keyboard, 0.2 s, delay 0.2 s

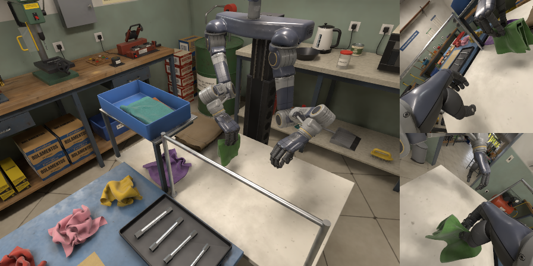R 116 672 860, 5 100 -5, 70 -7 -71, 8, tips 15 28 125, 22 51 126, 4 52 128, -13 49 123, -28 49 109. L 299 674 713, -16 97 -16, 93 20 30, 50, tips 15 -14 124, 21 -79 125, 4 -80 125, -12 -80 122, -28 -82 110. Base. Camera 845, -3 58 81, 100 5 0

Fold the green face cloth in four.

R> a2 r5 w2 k1 e1 l1 x8
